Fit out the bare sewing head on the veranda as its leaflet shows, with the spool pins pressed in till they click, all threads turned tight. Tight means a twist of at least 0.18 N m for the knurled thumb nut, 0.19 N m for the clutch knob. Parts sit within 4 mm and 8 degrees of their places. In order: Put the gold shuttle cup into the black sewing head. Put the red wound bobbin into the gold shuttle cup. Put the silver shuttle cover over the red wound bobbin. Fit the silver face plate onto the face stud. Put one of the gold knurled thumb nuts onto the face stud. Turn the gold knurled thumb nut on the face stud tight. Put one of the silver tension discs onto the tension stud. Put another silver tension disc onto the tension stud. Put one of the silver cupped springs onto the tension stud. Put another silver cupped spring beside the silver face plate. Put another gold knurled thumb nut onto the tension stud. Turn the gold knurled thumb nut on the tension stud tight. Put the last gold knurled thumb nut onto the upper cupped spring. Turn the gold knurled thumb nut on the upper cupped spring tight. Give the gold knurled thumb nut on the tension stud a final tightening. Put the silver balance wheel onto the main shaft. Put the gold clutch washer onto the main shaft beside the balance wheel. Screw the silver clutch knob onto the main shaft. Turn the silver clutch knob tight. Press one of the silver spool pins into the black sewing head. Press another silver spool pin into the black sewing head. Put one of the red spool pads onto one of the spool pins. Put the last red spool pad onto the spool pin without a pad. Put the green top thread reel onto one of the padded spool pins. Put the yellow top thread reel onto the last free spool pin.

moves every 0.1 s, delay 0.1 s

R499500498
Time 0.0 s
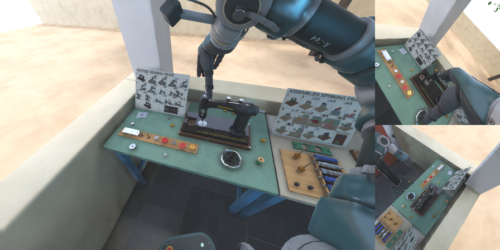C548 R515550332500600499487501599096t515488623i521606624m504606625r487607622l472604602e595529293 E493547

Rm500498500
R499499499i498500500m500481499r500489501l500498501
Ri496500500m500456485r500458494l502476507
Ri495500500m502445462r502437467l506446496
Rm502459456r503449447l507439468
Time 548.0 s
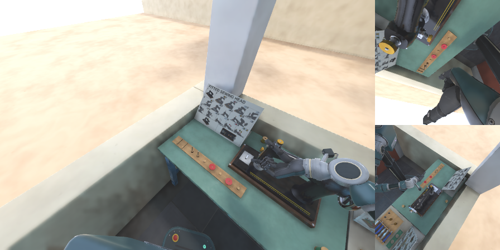C549 R575618311426500568483597481070t516488623i515602625m506543574r490540566l479539560e618589200 E513549

hold
hold
E498501
E482502
E452505
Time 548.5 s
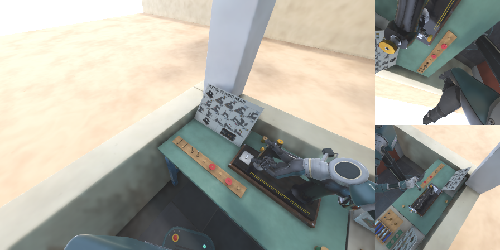C549 R575618311426500567483597481070t516488623i515602625m506543574r490540566l479539560e618589201 E513549

E418509
E391512
E380513
E389512
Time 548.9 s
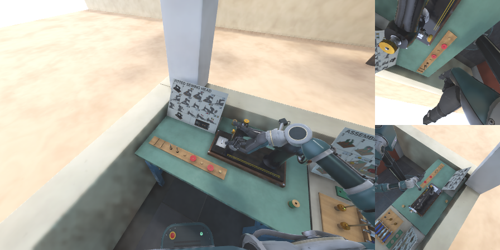C551 R543617330408500540490597476070t516488623i515602625m506543574r490540566l479539560e620588240 E494551

E415510
hold
hold
hold
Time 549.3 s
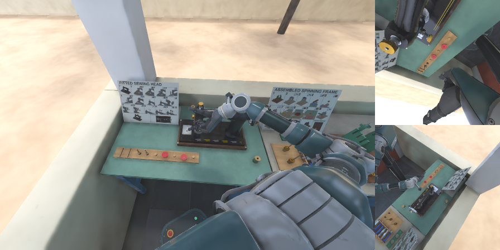C554 R505616338400500506499597474070t516488623i515602625m506543574r490540566l479539560e608587279 E474553

hold
hold
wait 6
R490508498501499499500t500508502i500497501
R480517497503497496500t500514502i500491501
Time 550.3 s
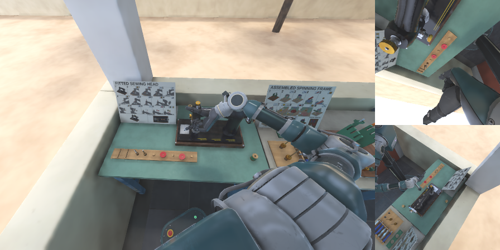C554 R503617338400500505499597475070t516488623i515602625m506543574r490540566l479539560e606588281 E473553

R468525497507492490500t500515500i500489500
R462529497512488485500t499511496i499491497
R461529498515485482500t499509491i500491490
R464526498515484480500t500512483i500489483
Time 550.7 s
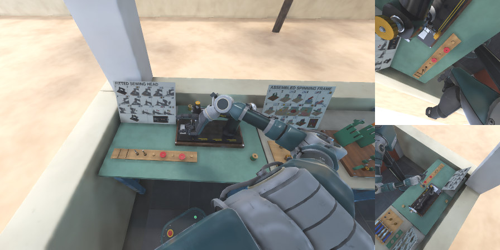C554 R491626337401512494513598485048t516504624i515590625m506543574r490540566l479539560e598594289 E473553

R467522498516484479500t501510486i501489485
R467521497516484480500t501511491i501490492
R467521497516484480500t501510497i502490498
R467522496516484480500t501511499i501489500
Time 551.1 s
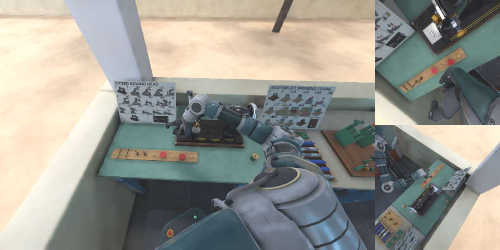C554 R477638335412542478540591513027t516517607i516576608m506543574r490540566l479539560e581601301 E473553

R466522496516484480500t500501499i500498499
R466522495516484480500t500505498i501495497m501500498r500500498l500500498
R465522496516484479500t500497500i501497500m500501500r500499500l501500500
R465522495516484479500t500502500i500497501r500500501
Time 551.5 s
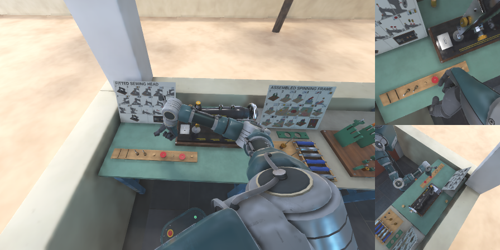C554 R464648334434570472556570544016t517525606i517568607m506543573r490540566l479539559e560605309 E473553

R465523494516484480500t501502501r500500501l500500501
R465524494516484480500m500500501
R465526494516484480500t500502499i500496499
R465529493515484481500t501508497i502490496m500500498r500500497l500500498
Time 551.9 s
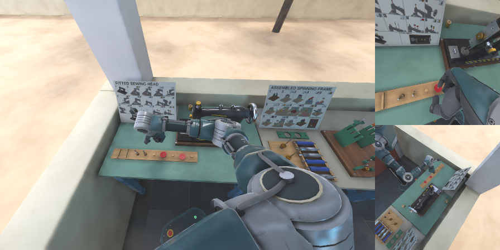C554 R451659332465591479558539571012t518528607i517565608m506544574r490540566l479539560e536605312 E473553

R466535493515484481500t500501499i500498499m501500500r500501500l501500500
R468539494514485482500t500500501i500503501m500500501r500500501e442499481
R478536495511489487500i499506502l500500501e456501480
R488528497506494494500
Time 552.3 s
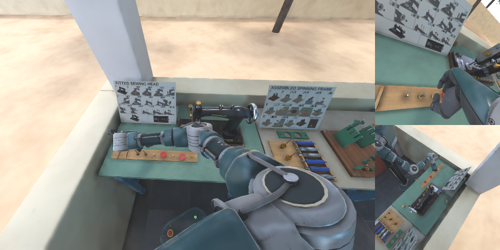C554 R438675331497600497544504590008t518530606i518563607m506543574r490540566l479539560e508605305 E473553

R497517497502498498500t500499500
hold
hold
hold
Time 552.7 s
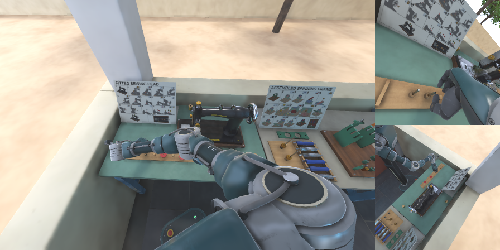C554 R436680331501600500541499591010t518529606i518565608m506543574r490540566l478539560e505606303 E473553

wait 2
R501500499
hold
R501500499
R500500499
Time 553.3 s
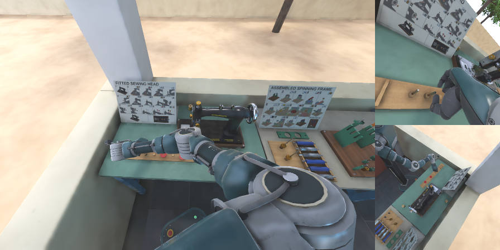C554 R436681331501600500541500591010t518529606i518565608m506543574r490540566l478539560e505606303 E473553

hold
hold
R500508499
R500517498
R500521498
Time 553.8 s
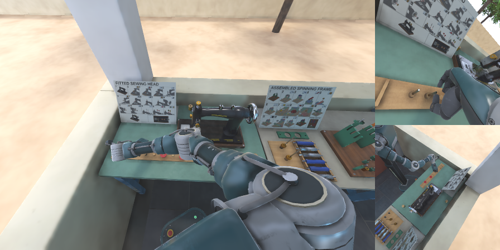C554 R436684331501600500541500591010t518529606i518565608m506543574r490540566l478539560e504608301 E473553

R499518498
R500511498
hold
hold
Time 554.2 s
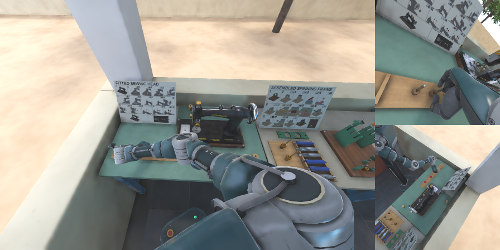C554 R436689330501600500541500591010t518529606i518565608m506543574r490540566l478539560e503609299 E473553

hold
hold
hold
R500498500
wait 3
